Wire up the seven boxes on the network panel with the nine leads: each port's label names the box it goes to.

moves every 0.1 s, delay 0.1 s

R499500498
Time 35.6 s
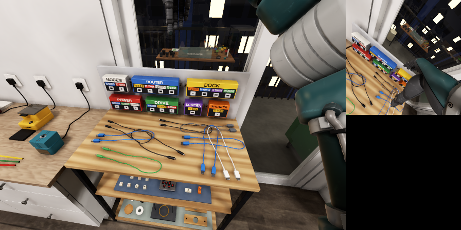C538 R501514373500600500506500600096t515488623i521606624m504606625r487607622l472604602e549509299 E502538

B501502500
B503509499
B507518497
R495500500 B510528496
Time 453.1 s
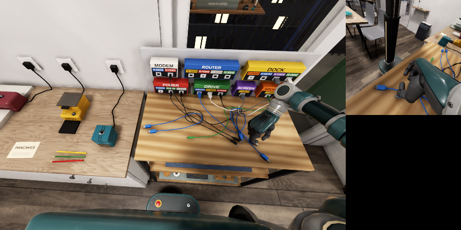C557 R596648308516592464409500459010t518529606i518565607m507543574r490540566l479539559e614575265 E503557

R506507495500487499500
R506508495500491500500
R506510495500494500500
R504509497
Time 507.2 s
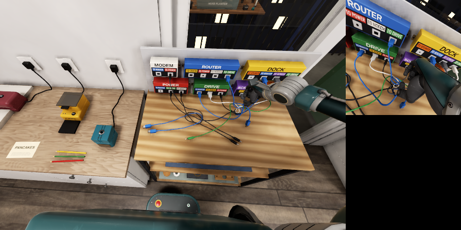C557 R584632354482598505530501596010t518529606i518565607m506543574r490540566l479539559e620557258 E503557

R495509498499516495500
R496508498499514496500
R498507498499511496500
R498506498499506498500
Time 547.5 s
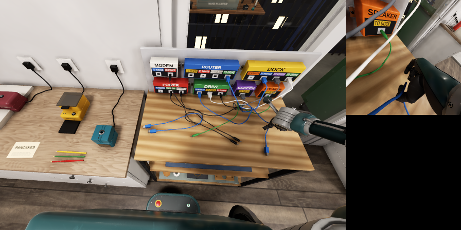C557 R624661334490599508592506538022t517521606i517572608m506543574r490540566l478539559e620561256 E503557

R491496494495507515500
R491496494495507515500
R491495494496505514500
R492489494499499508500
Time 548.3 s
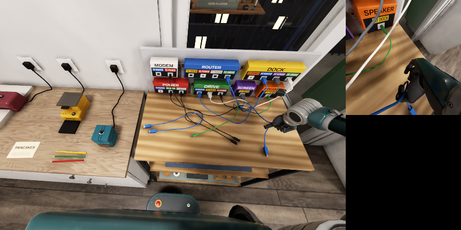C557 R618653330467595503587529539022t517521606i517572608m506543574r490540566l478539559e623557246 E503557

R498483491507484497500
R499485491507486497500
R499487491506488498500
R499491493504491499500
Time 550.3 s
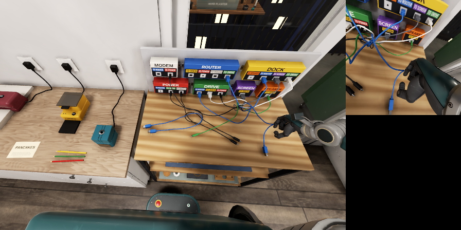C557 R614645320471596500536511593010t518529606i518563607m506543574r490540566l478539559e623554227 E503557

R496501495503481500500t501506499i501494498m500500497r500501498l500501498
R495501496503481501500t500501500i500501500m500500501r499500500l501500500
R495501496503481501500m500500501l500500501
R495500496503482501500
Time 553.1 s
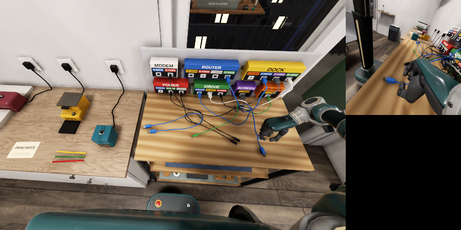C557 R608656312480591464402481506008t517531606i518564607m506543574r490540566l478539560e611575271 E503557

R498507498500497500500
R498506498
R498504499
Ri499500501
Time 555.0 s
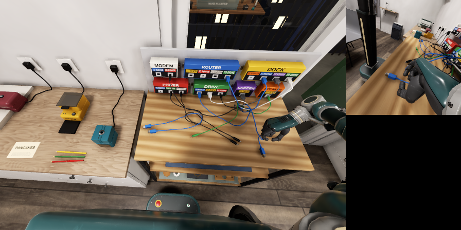C557 R612654312489592462401490505008t517530606i518563608m506543574r490540566l478539560e614570269 E503557

R497486494500501492500e509482488
R495490495
R495493497
R497497497
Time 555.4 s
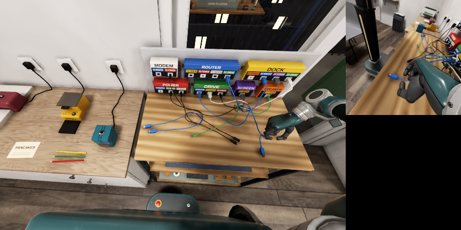C557 R612649311498593462400500506009t517530606i518565608m506543574r490540566l478539560e617564264 E503557

hold
hold
hold
hold
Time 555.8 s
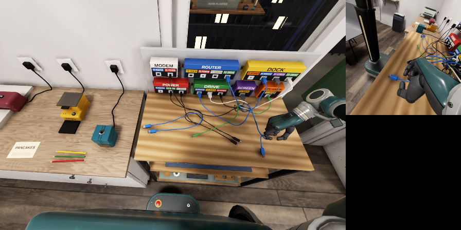C557 R612648310497593462400500506009t517530606i518565608m506543574r490540566l478539560e617564264 E503557

R502499503503504499500
R505499507506509499500
R508499509509512499500
R509499511511514498500
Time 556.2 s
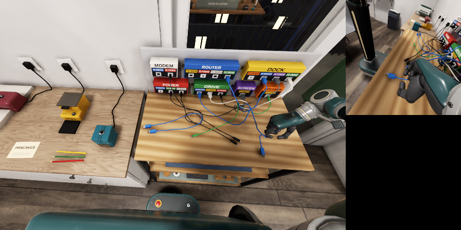C557 R614649313495595470402500517009t517530606i518565608m506543574r490540566l478539560e618564260 E503557

R509499512511515497500
R509500512511516497500
R508500512511516496500
R509499512510515496500
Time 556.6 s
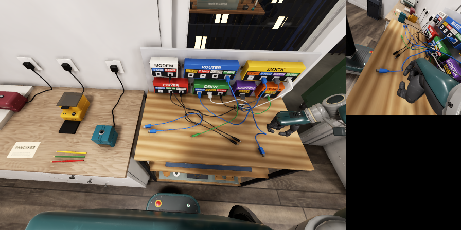C557 R619649320495599487408500540009t517530606i518565608m506543574r490540566l478539560e621562253 E503557

R509497512510515495500
R508494511510514494500
R507483505509508495500
R505474499507503496500
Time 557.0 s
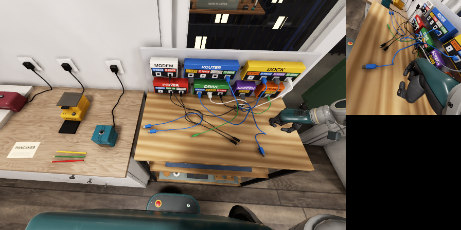C557 R623646325501600501417500556009t517530606i518565608m506543574r490540566l478539560e622559245 E503557

R503475496504501497500
R501480496503500498500
R501487497
R500492498
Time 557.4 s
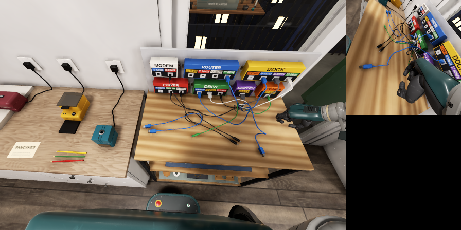C557 R625637324505600506418500557009t517530606i518565608m506543574r490540566l478539560e623556239 E503557

R499495499501500500500
R499497499
R499498499
hold
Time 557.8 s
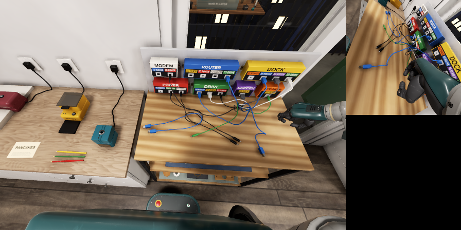C557 R625636324505600507418500557009t517530606i518565608m506543574r490540566l478539560e623556238 E503557

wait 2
R498498490499498500500t500499500
R496498480497495501500
R495498473495492503500
R492500470493489504500
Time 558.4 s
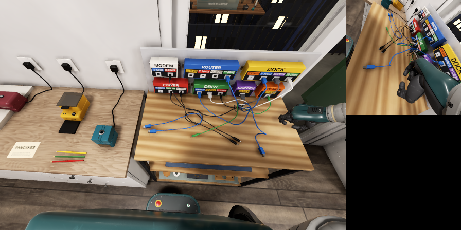C557 R624636320504600505416500554009t517530606i518565608m506543574r490540566l478539560e623555236 E503557

R489502469491487504500
R486505469490485504500
R483509471490485503500
R480512474490485503500
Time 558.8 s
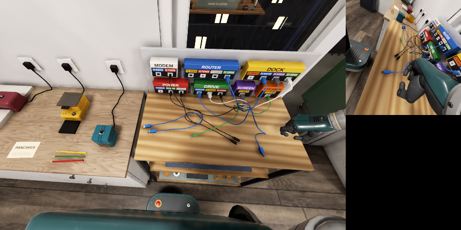C557 R619637307498600493407500537010t517530606i518565608m506543574r490540566l478539560e623555234 E503557

R477516478490485503500
R476519482489485502500
R477524489489485501500e497510529
R478527496489485500500
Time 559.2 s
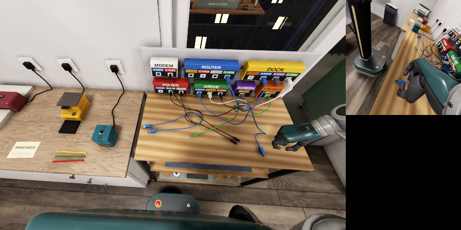C557 R609645296497597475401500512010t517530606i518565608m506543574r490540566l478539560e623559243 E503557

R481527505490486499500
R485528510491487500500
R491525516494490500500
R496521519496494499500
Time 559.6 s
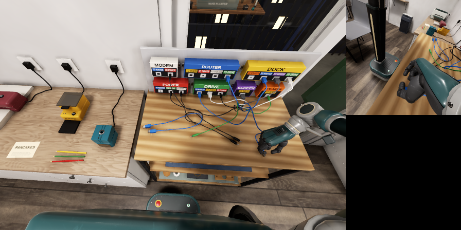C557 R602657299503592461400500491010t517530606i518565608m506543574r490540566l478539560e618567261 E503557

R500513518
R502507515
R502503510
R501501506
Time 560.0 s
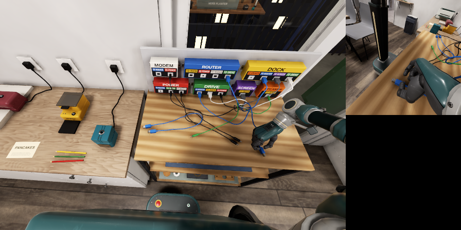C557 R603663306505591459401501488010t517530606i518565608m506543574r490540566l478539560e613572269 E503557

hold
R499499501
hold
hold
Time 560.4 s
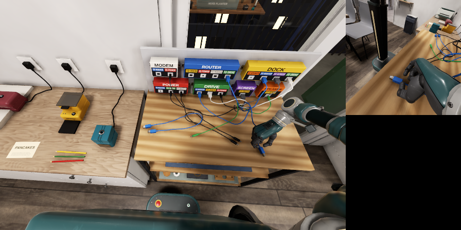C557 R604663307505591459401501488010t517530606i518565608m506543574r490540566l478539560e613572270 E503557

hold
Rt500501500i500499500
R499500501t501504498i501496498m500500499r500500499l501500499
R499501502t500501500i500499500m500501500r501500500l501500500
R498502502t501505498i501495498m500500498r500500498l501500499
R498501502t500499501i500500501m500500501r500500501l500500501
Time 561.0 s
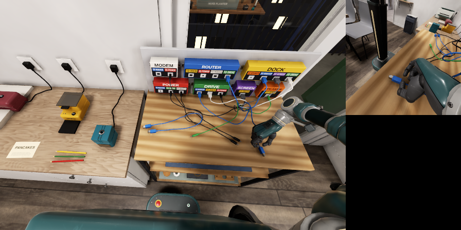C557 R604663308505591459401501488006t518532605i518562607m506544573r490540566l479539559e612573271 E503557

R498501503t500503499i500496499m500500499r500500499l500500499
R499501502t499498501i499502501m500500501r500500501l500500501
R499502500t500498501m500500501
R499503499
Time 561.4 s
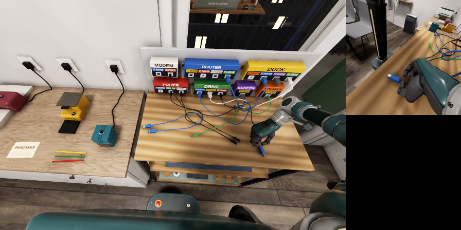C557 R604664310505591459401501488004t518533605i518561607m506543573r490540566l479539559e611574272 E503557

R499503499t500499501
R499503499
R499503499
R499503499
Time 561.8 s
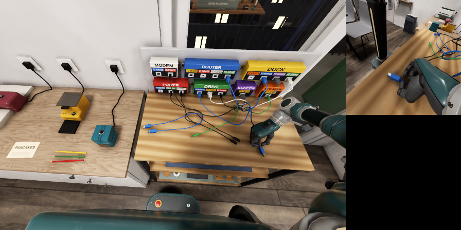C557 R604666310505591460401501488007t518531607i518562607m506543574r490540566l479539560e610575273 E503557

R499503499
R498503498
R499503498
R499503499
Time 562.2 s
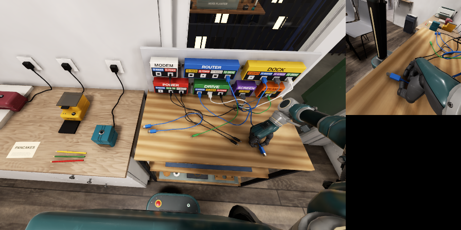C557 R603668309505591460401501488007t518531607i518562607m506543574r490540566l479539560e610576273 E503557

R499499499
hold
hold
hold
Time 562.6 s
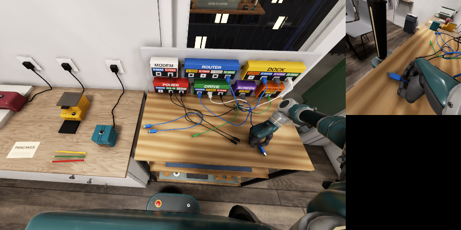C557 R604668310506591460401501488007t518532606i518562607m506543574r490540566l479539560e610576273 E503557

hold
hold
hold
R499499499498503500500
R499499499496507500500
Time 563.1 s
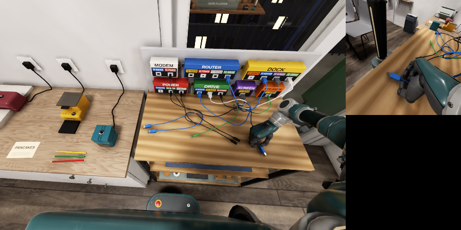C557 R604668310505591458401501490007t518532606i518562607m506543574r490540566l479539560e610576274 E503557

R499499500494509500500
R499499499493510500500
R499499499494509500500
R499499499495508500500
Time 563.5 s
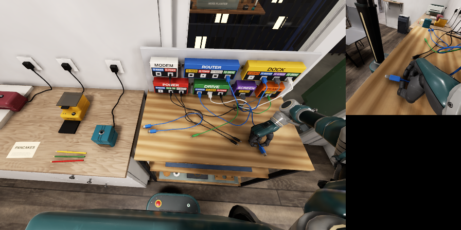C557 R604667309499587451400500502007t518531606i518562607m506543574r490540566l479539560e608578275 E503557

R499500499496506500500
hold
hold
hold
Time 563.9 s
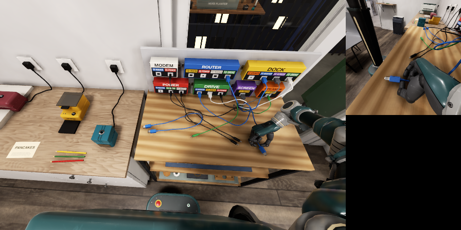C557 R604668309495585447400500509007t518531606i518562607m506543574r490540566l479539560e607580276 E503557

R499499497t500501500i500499500
Rt500505500i501495500
R499499497
Ri501495500
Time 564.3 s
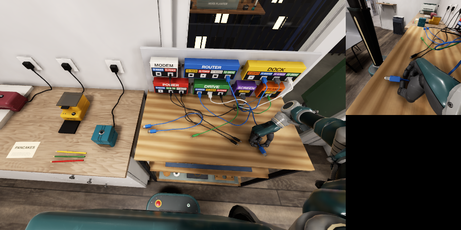C557 R604667309495585448400500509001t518535607i519559608m506543574r490540566l479539560e607580275 E503557

Ri500495500
Rt500501500
Rt500502500i500495500
Rt500500499i500498499l500500499
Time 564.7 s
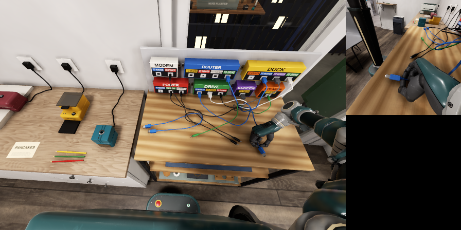C557 R604667309495585447400500509000t518536607i519555608m506543574r490540566l479539560e607580275 E503557

Rt500504497i501494497m500500497r500500497l500500498
Rt501507496i502493496l501500497
Rm500500497r500500497
Ri501494497m500500497r500500497l501501497
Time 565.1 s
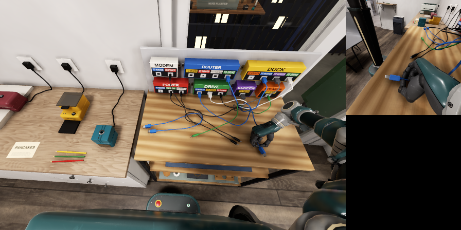C557 R604667309495585447400500509000t518537606i520553608m506543571r490540563l479539557e607580275 E503557

Rm500500497r500500497
Rm500500497r500500497l500500498
Rt501508496i501492496m500500497r500500497l500500498
Rt501511494i502490494m500500497l500500498
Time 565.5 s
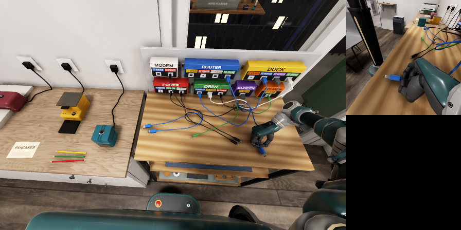C557 R604668309495585447400500509000t518537606i520553608m506543567r490540560l479540554e607580275 E503557

Rt501512493i501489493m500500497r500501498l500501498
Rt501513493i502489493r500501498l500501498
Rt501511494i502490494m500501498
Rt501508496i501493496r500501499l500501499
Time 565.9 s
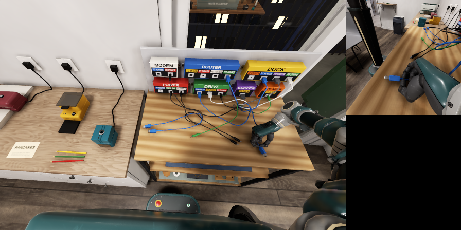C557 R604667309495585447400500509000t518537606i519552607m506544564r490541557l478541552e607580275 E503557

Rm500501499l500501499
R498497499m500501499r499501499
R497489498r499501499
R495479498500501500500
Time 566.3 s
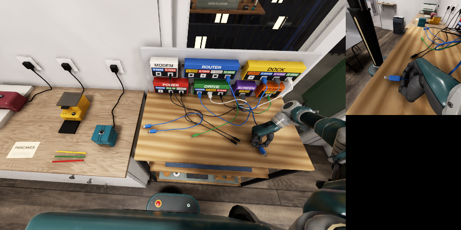C557 R603667309495585447400500509000t518537606i520552608m506545563r490542556l478542551e608580275 E503557

R489470496502505502500
R481464495504509505500e521476473
R473464492505512508500t501509496i501492495r500501500e520477467
R467468492507514509500t501511495i501490494e518481463
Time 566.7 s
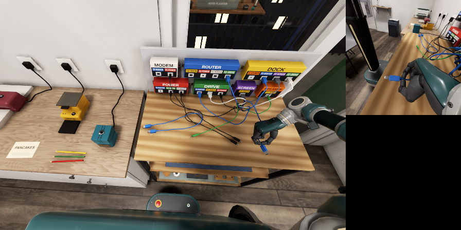C557 R595652307484587453402493520000t518537606i521552608m506545562r490542556l478542551e617568262 E503557

R462473492508515509500t502512494i501489493e515484461
R458478492508516509500t502514492i501487491e511487464
R454484492508516508500t502515491i503486490
R452489492509515508500t502517490i503484489
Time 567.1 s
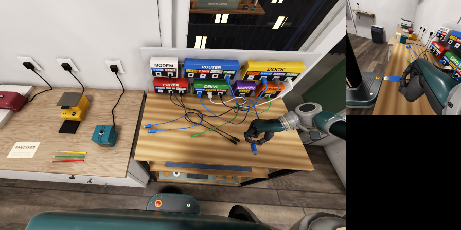C557 R577643305465589470411478540000t518538606i519552607m506545562r490543556l478542551e622562246 E503557

R451493493510515507500
R453497495510515506500
R465501496508511505500i503485490
R478503498505506503500
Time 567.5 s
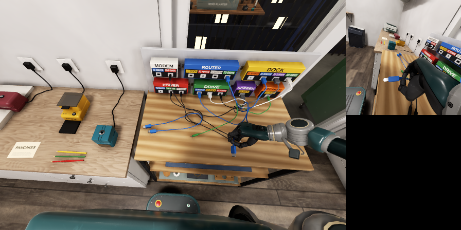C557 R558641305453588490422464552000t519540606i520550607m506545562r490543556l478542551e623560239 E503557

R485504499504504502500t501514491i503487491
R486503499503504501500t500510494i502490494r500501499
R485503498503504501500t500507496i502493496
R485502499504504501500
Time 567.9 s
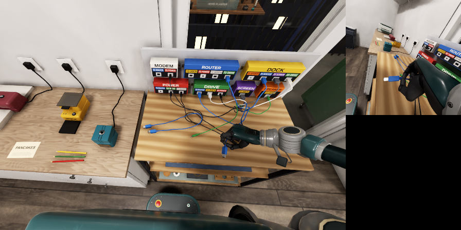C557 R552643305451587498426460555000t519539606i519550607m506545562r490543556l478542551e623561239 E503557

R485502499503504502500
R485505499503505502500
R485508500504505501500
R485510500505505501500
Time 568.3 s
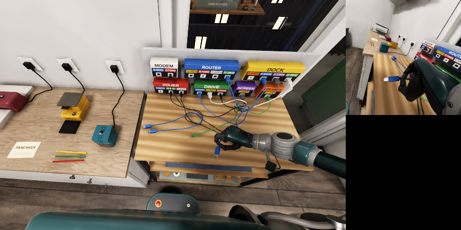C557 R546645305449586505431456557000t519539606i519550607m506545562r490544555l478542551e622568236 E503557

R484510501505505501500
R483510500504506501500
R485513501505506501500
R488521503506507501500e488537483
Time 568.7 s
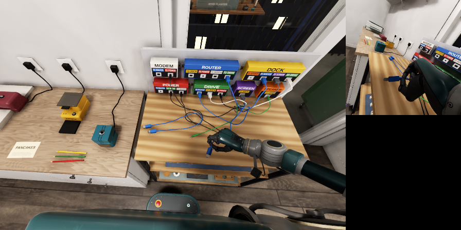C557 R540649306449585514436451559000t519539606i519550607m506545562r490544555l478542551e621575233 E503557

R492525505506507501500e485540481
R498522505e486532485
R501516504502502500500e489521491
R502510502e493512494
